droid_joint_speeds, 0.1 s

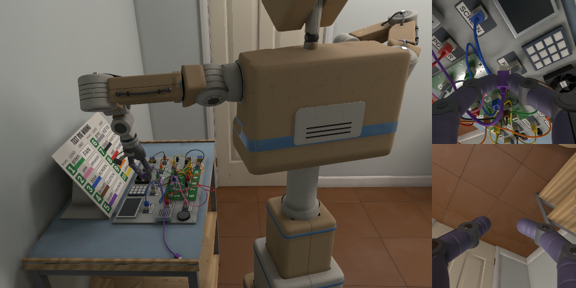R joints 112 43 -113 136 -71 -5 76, 322 -253 232, 17 4 -98, -26 97 0, 26, tips 0 -21 146, 0 21 147. L joints 40 95 -67 108 -53 2 -32, 256 513 127, 15 -15 -98, 70 72 0, 5, tips 0 10 145, 0 -11 146. Torso joints 659. Base. Camera -842 430 772, 88 -16 -45, -20 -98 -5

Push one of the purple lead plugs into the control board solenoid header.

[0.00, 0.00, 0.00, 0.00, 0.00, 0.00, 0.00, 0.80, 0.000, 0.000, 0.000, 0.000, 0.000, 0.000, -0.06, -0.26, -0.07, 0.21, 0.78, -0.40, 0.89, 1.00, 0.000, -0.020, -0.015, 0.000, 0.020, -0.030, 0.000, 0.000, 0.000, 0.00]
